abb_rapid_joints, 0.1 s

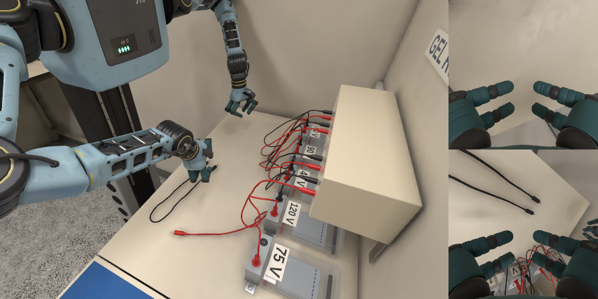R joints 56 46 -101 120 57 -40 -31, 302 -7 105, -1 56 -83, -34 78 53, 25, tips 19 -21 109, 19 20 109, -19 20 109, -19 -20 109. L joints 14 93 -64 131 45 -48 117, 280 343 88, 15 0 -99, -51 -86 -7, 24, tips 19 20 109, 19 -20 109, -19 -21 109, -19 20 109. Torso joints 884. Base. Camera 591 -441 580, -36 69 -63, 89 45 -2
T_ROB_R: MoveAbsJ [56.2,45.7,-100.9,120.0,57.4,-40.0,-31.1], vmax, fine, tool0;
T_ROB_R: g_MoveTo 24.7;
T_ROB_R: Set_thumb [18.6,-20.5,108.9];
T_ROB_R: Set_index [18.6,20.4,109.2];
T_ROB_R: Set_middle [-18.6,20.2,109.3];
T_ROB_R: Set_ring [-18.6,-20.3,109.2];
T_ROB_L: MoveAbsJ [14.2,92.9,-64.2,131.5,44.7,-47.6,117.1], vmax, fine, tool0;
T_ROB_L: g_MoveTo 24.4;
T_ROB_L: Set_thumb [18.6,20.5,108.8];
T_ROB_L: Set_index [18.6,-20.2,109.2];
T_ROB_L: Set_middle [-18.6,-20.5,109.1];
T_ROB_L: Set_ring [-18.6,20.2,108.9];
Set_torso [884.5];
Set_base [0.0,0.0,0.0];

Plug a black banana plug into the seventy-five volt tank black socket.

T_ROB_R: MoveAbsJ [61.9,34.8,-105.0,116.6,59.2,-49.9,-43.6], vmax, fine, tool0;
T_ROB_R: g_MoveTo 24.8;
T_ROB_R: Set_thumb [18.6,-20.4,108.8];
T_ROB_R: Set_index [18.6,21.0,108.8];
T_ROB_R: Set_middle [-18.6,20.9,109.1];
T_ROB_R: Set_ring [-18.6,-20.6,109.0];
T_ROB_L: g_MoveTo 24.7;
T_ROB_L: Set_thumb [18.6,21.2,108.8];
T_ROB_L: Set_index [18.6,-20.4,109.4];
T_ROB_L: Set_middle [-18.6,-20.5,109.2];
T_ROB_L: Set_ring [-18.6,20.8,109.2];
Set_base [0.1,0.0,0.0];
